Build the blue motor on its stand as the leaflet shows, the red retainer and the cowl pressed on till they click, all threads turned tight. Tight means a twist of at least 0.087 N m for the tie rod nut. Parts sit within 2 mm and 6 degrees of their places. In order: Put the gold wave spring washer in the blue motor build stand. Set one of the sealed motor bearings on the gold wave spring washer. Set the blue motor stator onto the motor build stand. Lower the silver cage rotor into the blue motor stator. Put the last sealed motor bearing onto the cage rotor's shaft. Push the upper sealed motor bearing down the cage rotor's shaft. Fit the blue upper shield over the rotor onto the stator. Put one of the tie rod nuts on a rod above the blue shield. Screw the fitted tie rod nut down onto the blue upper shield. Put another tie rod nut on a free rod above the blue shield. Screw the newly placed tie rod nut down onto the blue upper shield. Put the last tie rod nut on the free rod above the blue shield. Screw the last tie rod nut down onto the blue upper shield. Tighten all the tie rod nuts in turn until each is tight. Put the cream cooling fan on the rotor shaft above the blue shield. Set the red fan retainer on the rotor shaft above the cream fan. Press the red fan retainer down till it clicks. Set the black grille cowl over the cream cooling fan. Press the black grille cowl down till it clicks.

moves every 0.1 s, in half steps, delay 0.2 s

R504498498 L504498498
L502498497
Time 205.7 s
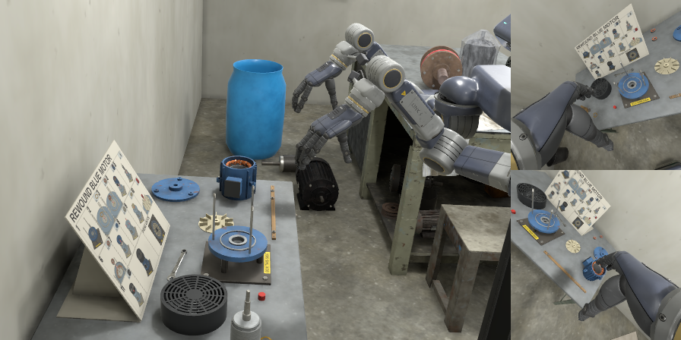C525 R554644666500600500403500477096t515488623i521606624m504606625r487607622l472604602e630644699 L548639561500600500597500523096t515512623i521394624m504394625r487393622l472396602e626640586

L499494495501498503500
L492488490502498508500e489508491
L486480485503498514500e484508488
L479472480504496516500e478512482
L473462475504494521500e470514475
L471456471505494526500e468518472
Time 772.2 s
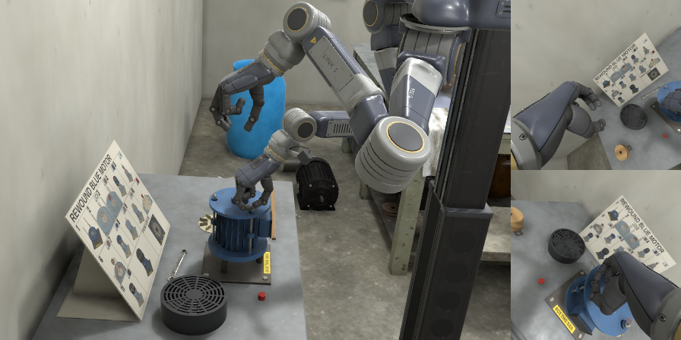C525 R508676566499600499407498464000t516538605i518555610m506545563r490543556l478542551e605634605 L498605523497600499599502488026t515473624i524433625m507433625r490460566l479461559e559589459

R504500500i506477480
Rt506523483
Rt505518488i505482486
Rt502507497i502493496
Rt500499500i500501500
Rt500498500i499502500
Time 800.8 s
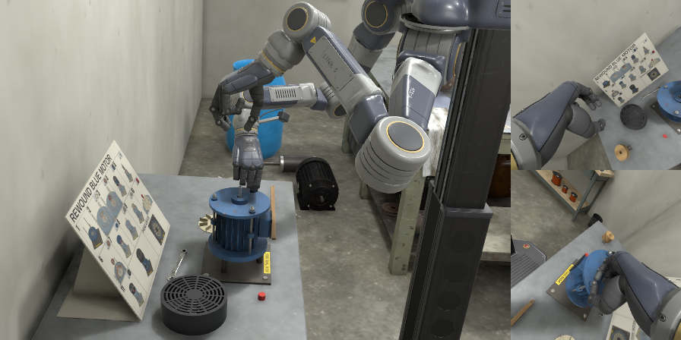C525 R509676593500600500515500401000t517534607i519555608m507543574r490540566l478539560e567632656 L498605524497600499599502488026t515473624i524433625m507433625r490460566l479461559e560589459

Rt500499499i500499499
Rt501509494i502489493m500500499r500500499l500500499
Rt503519487i505481485m500500497r500500497l501500497
Rt504525481i506476478
Rt504524483i506477480m500500497r500500497l501501497
Rt503521486i505479483m500500497r500500497l501501497
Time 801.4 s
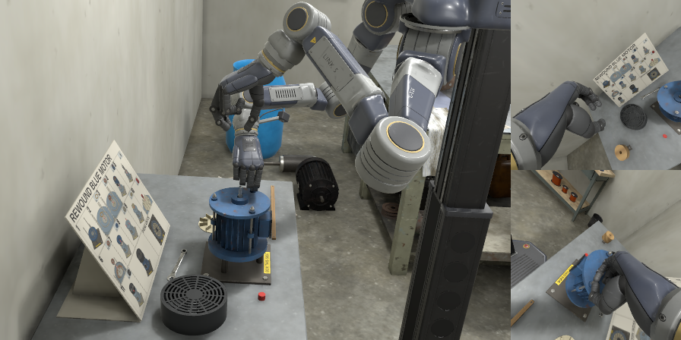C525 R509676592500600500515500401000t518537606i519553608m507543573r490540565l478539559e567632656 L498605524497600499599502488026t515473624i524433625m507433625r490460566l479461559e560589459

Rt502517490i504482487m500500497
R502500501t502515491i504483488m500500497r500500497l500500498
Rt502517489i504481486m500500497r500500497l500500498
Ri504482486m500500497l500500498
Rm500500497r500501497l500501498
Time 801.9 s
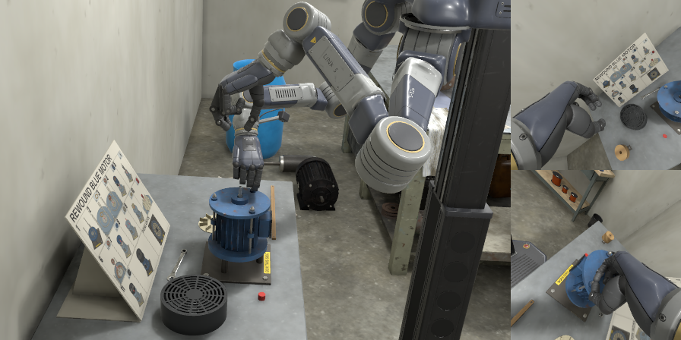C525 R509676592500600500515500401000t518537606i519553609m507543568r490540561l479540554e567632656 L498605524497600499599502488026t515473624i524433625m507433625r490460566l479461559e560589459

Rt503520486i505479483m500500497
Rt503523484i505477480m500501498l500501499
Rt504525481i506476477r499501499l500501499
Rt504526480i506475476m500502499
Rr500501499
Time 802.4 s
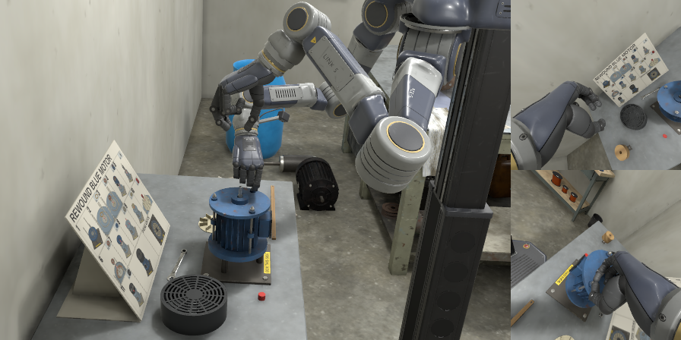C525 R509676592500600500515500401000t518537606i519553609m507544563r490542556l478541551e567632656 L498605524497600499599502488026t515473624i524433625m507433625r490460566l479461559e560589459

Rr500502499
hold
hold
R502500501
hold
hold
Rt504523483i506476479
Rt503520486i505479483m500500499l500501499
Rt502516489i504482486m500500498r500501498
Rt502515490i504484487m500500499r500501499
Ri504484488
Rt501512493i503486490
Rm500500501r500499501
Rt502515491i504484488l500499501
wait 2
R502500501500502500500t503519487i505481484l501500500
R502500501500506500500t503521485i505478482
R502500501500508500500t504524482i506477479
R502500501500508500500t503521485i505479482
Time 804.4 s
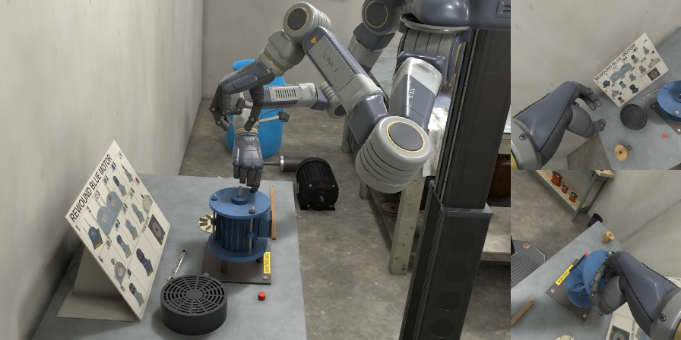C525 R509676592500600500514500401000t518537606i519552609m507545562r490543556l478542551e567632656 L498605524497600499599502488026t515473624i524433625m507433625r490460566l479461559e560589459

R502500501500506500500t502518488i504481485r499501499
R502500501500506500500t502514492i503485489m500500499l500501499
R502500501500508500500t502512493i503486490
R502500501500508500500t502514492i503485489m499500500
R502500501500508500500t502512493i503486490l500499501
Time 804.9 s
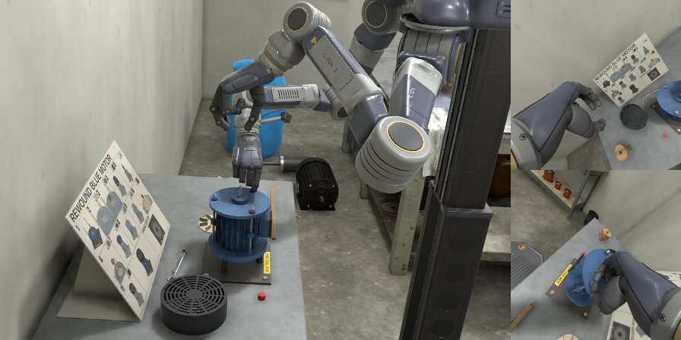C525 R509676592500600500508500400000t517537606i519552609m507545562r490544555l478542550e569633655 L498605524497600499599502488026t515473624i524433625m507433625r490460566l479461559e560589459

R501500503500508500500m500500501r500500501
R501500503499508502500
R501500503499508502500
R501500503500508500500t503515491i504484488l501500500
R501500503501508498500t503518488i504482485
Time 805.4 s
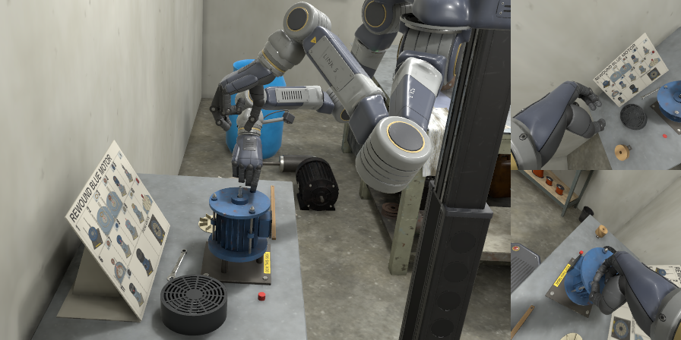C525 R509676592499600500500500400000t517537606i519552609m507545562r489544556l477542551e573635654 L498605523497600499599502488026t515473624i524433625m507433625r490460566l479461559e560589459

R501500503500508500500i504482486
R502500501500506500500t502513492i503486490r500500499
R502500501500506500500t503515491i504484488
R503500502500508500500t503518488i504482485
R502500504500508500500t503515491i504484488
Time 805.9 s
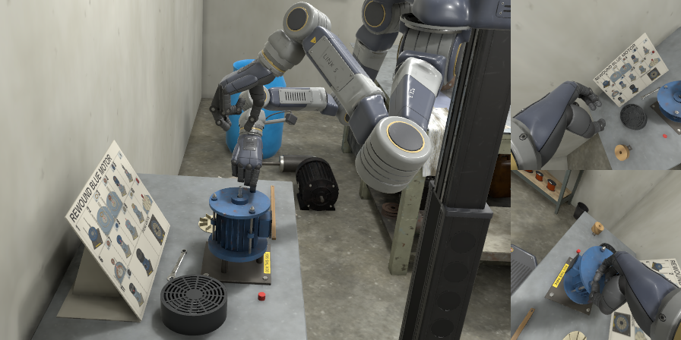C525 R509676592500600500493500400000t517537606i519552609m507545562r490544556l478542551e575636652 L498605523497600499599502488026t515473624i524433625m507433625r490460566l479461559e560589459

R501500503500508500500t502512492i503486490
R502500501500508500500t503515491i504484488
R503500502500508500500t503518488i504482485
R502500504500506500500i504482486
R501500503500506500500t503513492i503486490
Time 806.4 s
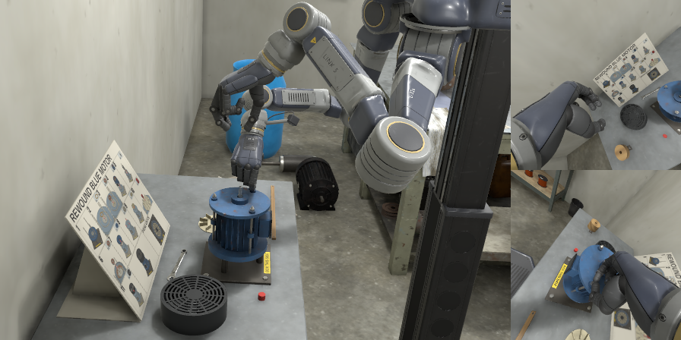C525 R509676593500600500485500401000t517537606i519552609m507545562r490544555l478542551e578637650 L498605523497600499599502488026t515473624i524433625m507433625r490460566l479461559e560589459

R503500502500508500500t503515491i503484488
R503500502500508500500t503518488i504482485
R502500504500508500500i504482486
R503500502500506500500t504518488
Rt505520486i505480483
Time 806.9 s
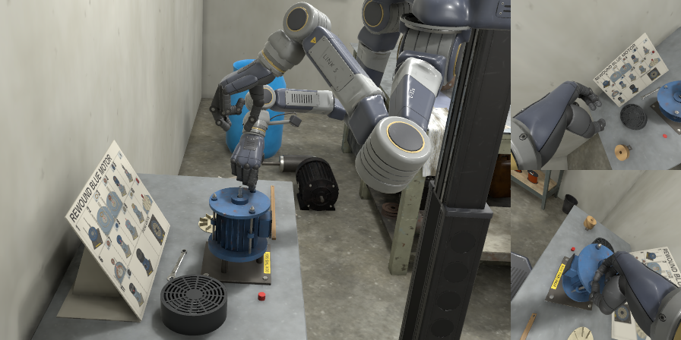C525 R509676593500600500478500402000t517537606i519552609m507545562r490544555l478542551e581638648 L498605523497600499599502488026t515473624i524433625m507433625r490460566l479461559e560589459

hold
Rt504516490i504484488m500500499l500501499
Rt503513492i503487490
Rt502507497i502493496
Rt501500500i500499500m500500501l500499501
Rt500498500i500501500m500500501
R503500502t500497500i499503500
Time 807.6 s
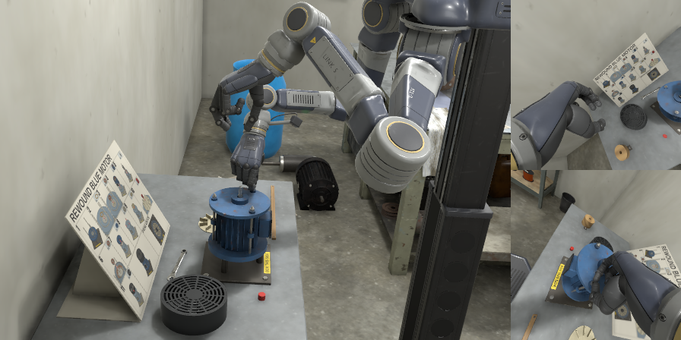C525 R508676593500600500476500403000t517537606i520552609m507545561r490544555l477543550e582638647 L498605523497600499599502488026t515473624i524433625m507433625r490460566l479461559e560589459

Rt499495500i499505500
Rt500492500i499511499m500499503r500498502l501500501
Rt500489501i498514499m500498507r500499504l502497503
Rt500493501i498511499m500498508r500498507l501499504
Rm500499507r500498505l501498504
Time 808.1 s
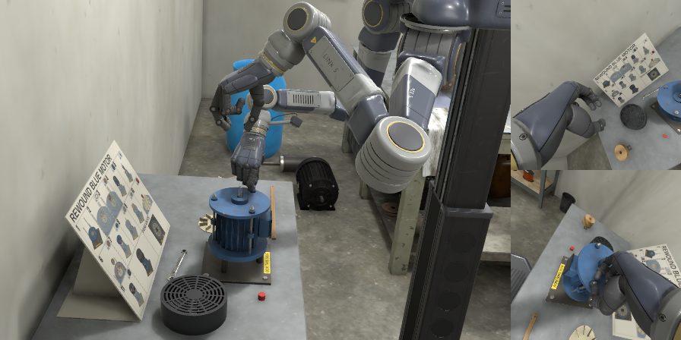C525 R509676593500600500476500403007t516530606i519560608m507545564r490543556l478541551e582638647 L498605524497600499599502488026t515473624i524433625m507433625r490460566l479461559e560589459

Ri499501500m499500505r501497504l500500506
Rt500501500r500498503
Rm500500502r500500502
Rr500500502
Rm500500501
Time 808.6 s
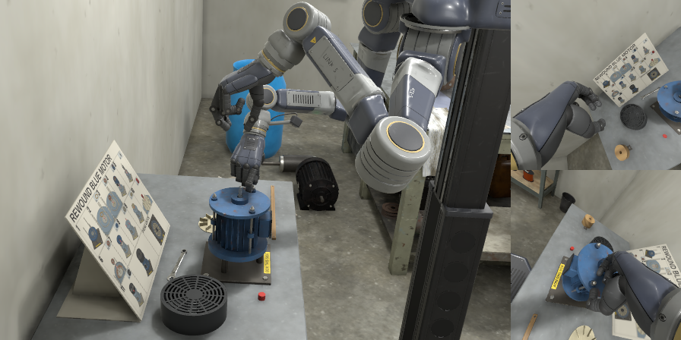C525 R509676593500600500476500403015t517526607i517568608m506543573r490539564l478539559e582638647 L498605524497600499599502488026t515473624i524433625m507433625r490460566l479461559e560589459

Rr500500502
Rr500501501
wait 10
R502500501500486500500
R502500501500472500500
R502498501500468500500
R503498499499468502500
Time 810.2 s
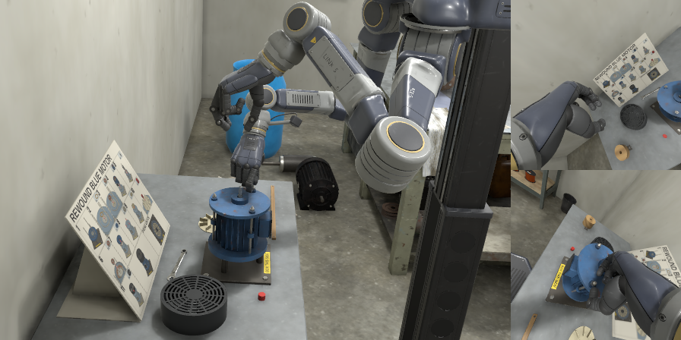C525 R509676593500600500480500402014t517526607i517568608m506543574r490540566l478539559e580637649 L498605523497600499599502488026t515473624i524433625m507433625r490460566l479461559e560589459

R503498499499468502500
R504498500500468500500
R504498500500468500500
R502500501500468500500
R502500501500468500500
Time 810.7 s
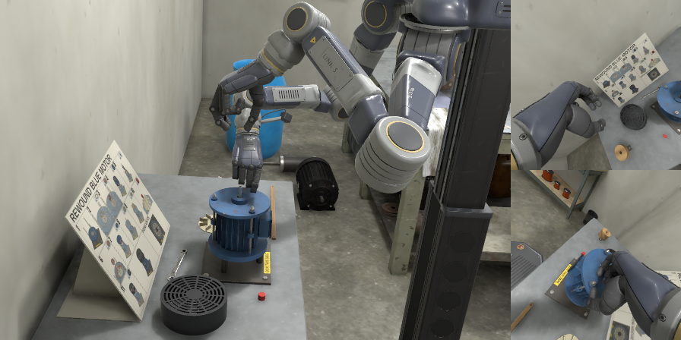C525 R509676592499600500511500401014t517526607i517568608m506543574r490540566l478539559e569633655 L498605524497600499599502488026t515473624i524433625m507433625r490460566l479461559e560589459

R503500502500468500500
R504500500500468500500
R503498499500472500500
R502498501500482500500
hold
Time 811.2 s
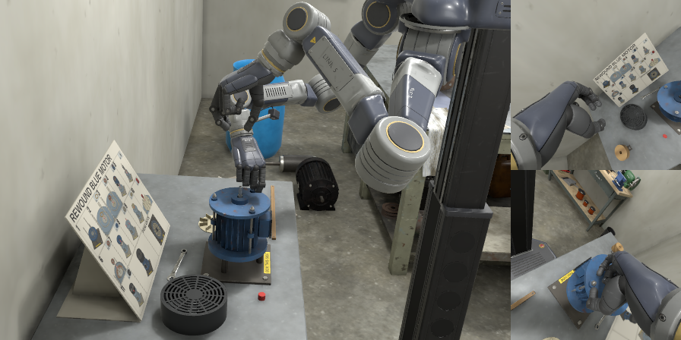C525 R509676592500600500538500407014t517526607i517568608m506543574r490540566l478539559e558628657 L498605524497600499599502488026t515473624i524433625m507433625r490460566l479461559e560589459

hold
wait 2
Rt501505500i501495500
hold
Ri501495500
Ri500494500
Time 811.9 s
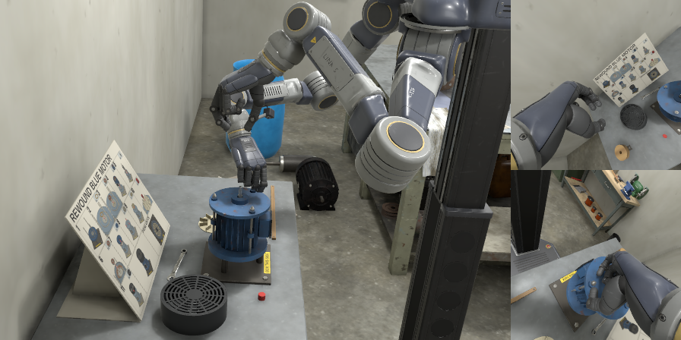C525 R509676592500600500548500412013t517527607i517567608m506543574r490540566l478539559e556627657 L498605524497600499599502488026t515473624i524433625m507433625r490460566l479461559e560589459

Ri500495500
Rt500501500i500494500
Rt500503499i501494499
Rt500504499i501494499
Ri501494500
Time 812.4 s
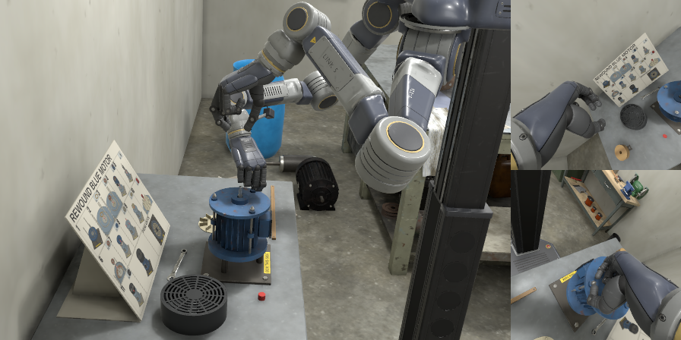C525 R509676592500600500548500412005t518532607i518559608m506543574r490540566l478539559e556627657 L498605524497600499599502488026t515473624i524433625m507433625r490460566l479461559e560589459

Rt500503500
Rt500503500i500497500
Rt500503500i500500499
Rt501503498i501495497
Rt500502498m500500499r500500499l501500499
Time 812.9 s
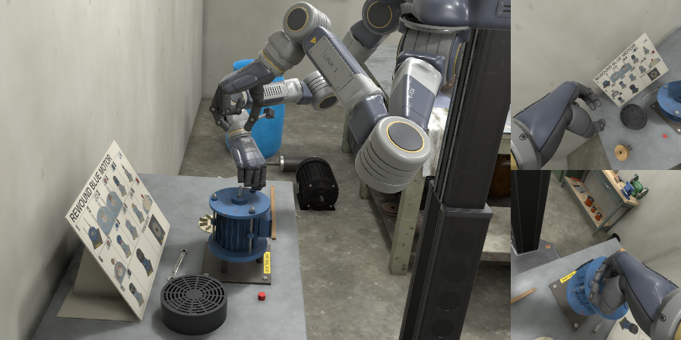C525 R509676592500600500548500412000t518536607i519553608m506543574r490540566l478539559e556627657 L498605523497600499599502488026t515473624i524433625m507433625r490460566l479461559e560589459

Rt500502498m500500498r500500498
Rt500503498l501500498
Rt500504498i500494497m500500498r500500498
Ri501494497
Rt501506497i502493496m500500498r500501498l500500499
Rl500500499
Rt501507497i501492495
R503500502i499492495l500500499
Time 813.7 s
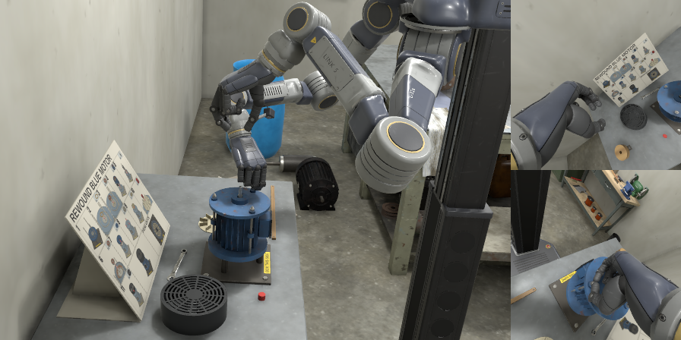C525 R509675592500600500548500412000t518536606i520552608m506543571r490540563l479540557e556627657 L498605523497600499599502488026t515473624i524433625m507433625r490460566l479461559e560589459

Rt501508496i498492495m500500499
Rt501509496i497492495
Rt502510495i501489493r500500499
hold
Rt502511494i502488492m500501499
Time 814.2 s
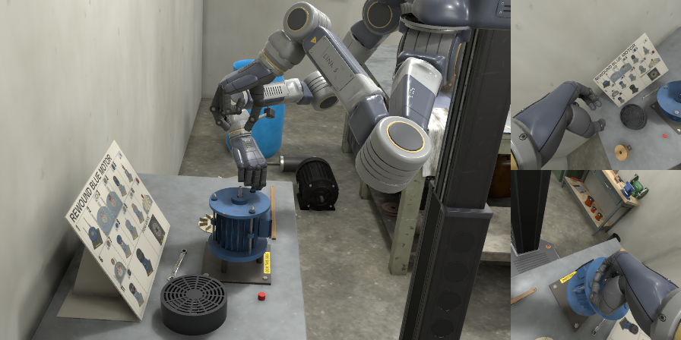C525 R509675592500600500548500412000t517536606i519552609m506543570r490541562l479540556e556627657 L498605524497600499599502488026t515473624i524433625m507433625r490460566l479461559e560589459

R502500501
Rt502512493i503487491l500501499
hold
Rt502514492i503486490r499500499
hold
Rt502515491i503485489m500500499
hold
Rt502516491i503484488r500501499l501500499
Rt503516490m500500499r500501498
Rt503517490i504483487m500500497l500501498
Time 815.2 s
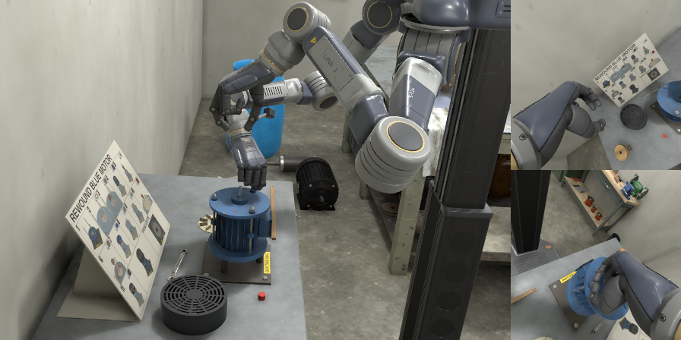C525 R509675592500600500548500412000t517537606i519552609m506544568r490541560l478541555e556627657 L498605524497600499599502488026t515473624i524433625m507433625r490460566l479461559e560589459

Rt502516491i503484488r500501497l500501498
Rt502515491i503485489m500500497
Rt503517489i504483486m500501498r500501498l500500498
Rt502513492i503486490m500501498r500501498
R502498501500502500500t503517489i504483486
R502498501500506500500t503520487i504481484
R502500501500508500500t503516490i504484488m500500499l500501499
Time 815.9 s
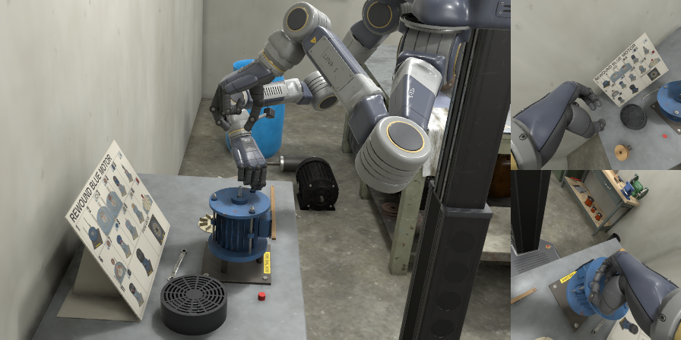C525 R509675592500600500548500412000t517537606i519552609m506545563r490543556l478542551e556627657 L498605524497600499599502488026t515473624i524433625m507433625r490460566l479461559e560589459

R502500501500508500500t502513492i503486490
R502498501500506500500t502515491i503485489
R502498501499506502500t503514492
R502500501499508502500t503513492i503486490m500500501
R502500501500508500500l501500501
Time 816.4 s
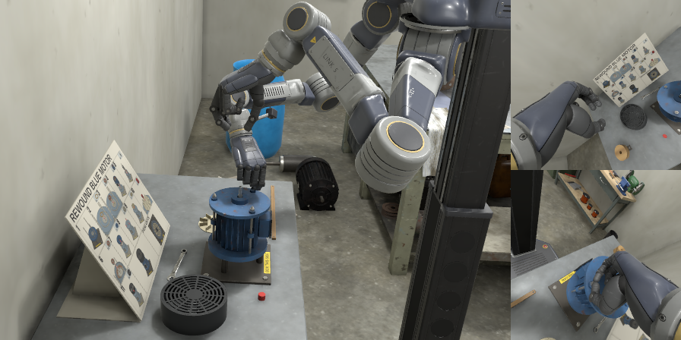C525 R509675592500600500543500410000t517537606i519552609m506545562r490543555l478542550e558628657 L498605524497600499599502488026t515473624i524433625m507433625r490460566l479461559e560589459

R502500501500508500500t503515491i503485489
R502500501500508500500t503513492i503487490
R502500501500508500500
R502500501500508500500
R502500501500508500500
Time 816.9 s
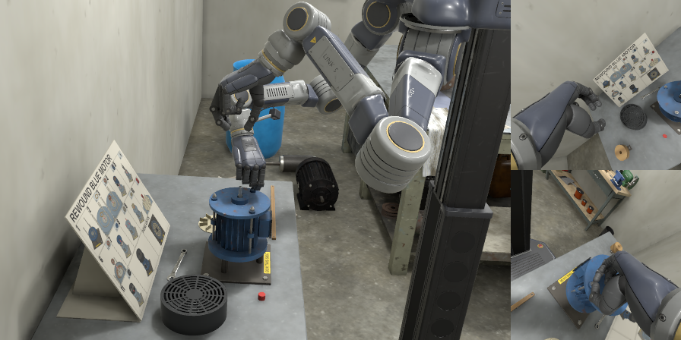C525 R509675592499600499536500407000t517536606i519552609m506545563r490543556l478542551e560629657 L498605524497600499599502488026t515473624i524433625m507433625r490460566l479461559e560589459

R502498501500508500500
R502498501500506500500
R502500501500506500500
R501500503500508500500
R501498503500508500500
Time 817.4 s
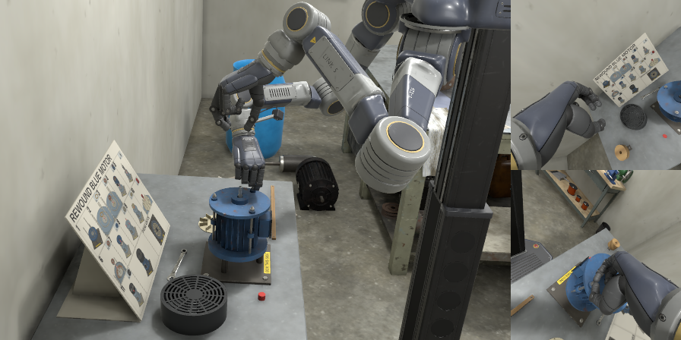C525 R509675592500600500529500404000t516536606i519552608m506545563r490543556l478542551e563631656 L498605524497600499599502488026t515473624i524433625m507433625r490460566l479461559e560589459

R503500502500508500500
R503500502500508500500
R503500502500508500500
R502500504500508500500t504516490i504484488
R502500504500508500500t503514492i503487491
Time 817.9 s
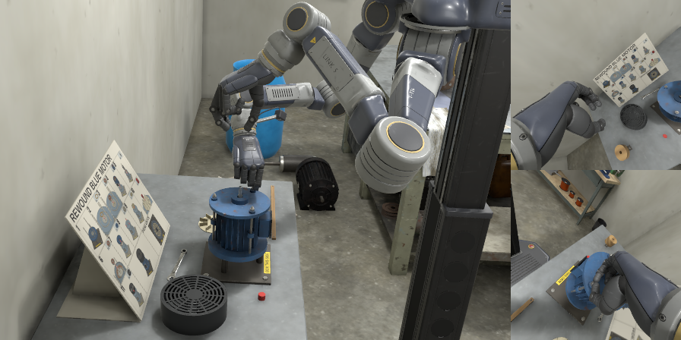C525 R509675592500600500522500402000t516536606i519552608m506545563r490543556l478542551e565632656 L498605523497600499599502488026t515473624i524433625m507433625r490460566l479461559e560589459

R502500504500508500500t503515491i503486489
R502500504500508500500t504518489i504483487
R503500502500506500500t504520487i504481485
R503500502500506500500t505523484i505479482
R502500504500506500500t506525482i506477480
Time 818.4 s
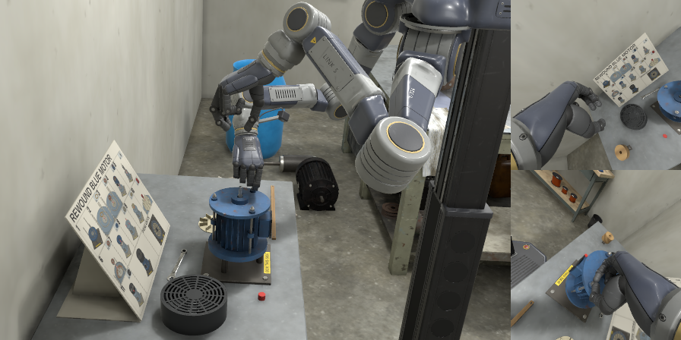C525 R509675592500600500514500401000t516537606i519552608m506545563r490543556l478542551e568633655 L498605523497600499599502488026t515473624i524433625m507433625r490460566l479461559e560589459

Rt506527479i506475477
hold
hold
Rt505521485i505480483
R502500501t501508496i501492495
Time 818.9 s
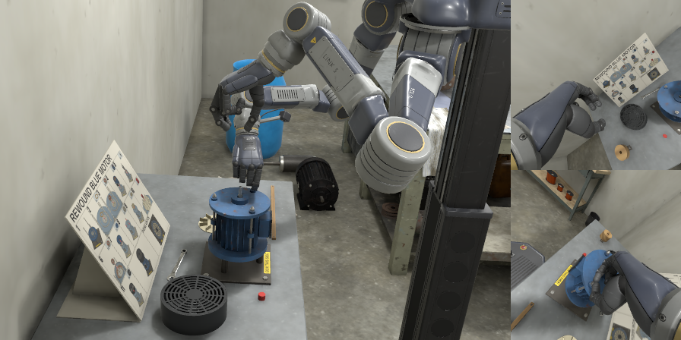C525 R509675592500600500511500401000t516537607i519552609m506545563r490543556l478542551e569633654 L498605523497600499599502488026t515473624i524433625m507433625r490460566l479461559e560589459

Rt500499500i500501500
Rt500497500i500502500
Rt500496500i500504500
Rt500495500i499505500
Rt500490500i498513499m500499505r500498504l501498503
Rt501491501i498513499m500499506l501497504
Rt501494500m500500506r500498507l500499504
Rt501499500m500500506r500500504l501498503
